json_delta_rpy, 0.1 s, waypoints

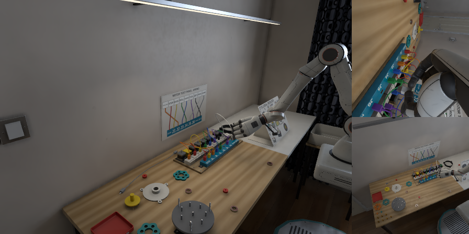R 650 63 131, 82 -5 -57, 7 100 1, 1, tips 25 49 155, 26 80 158, 9 64 89, -15 61 79, -31 60 72. Base. Camera 191 1267 717, 57 -75 -35, -80 -61 1

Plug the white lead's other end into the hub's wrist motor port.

{"arm": {"position": {"x": 43.7, "y": -1.1, "z": -39.8}, "rotation": {"roll": 0.4, "pitch": -0.2, "yaw": 0.5}, "grip": 0.00, "thumb": {"thumb_x": 1.0, "thumb_y": 14.6, "thumb_z": -7.3}, "index": {"index_x": 2.1, "index_y": -13.9, "index_z": -8.0}, "middle": {"middle_x": 0.0, "middle_y": 0.0, "middle_z": -0.1}, "ring": {"ring_x": 0.5, "ring_y": -0.1, "ring_z": 0.2}, "little": {"little_x": 1.2, "little_y": -1.0, "little_z": 1.4}}, "base": {"forward": -0.3, "left": 0.1, "turn_left": 0.0}}
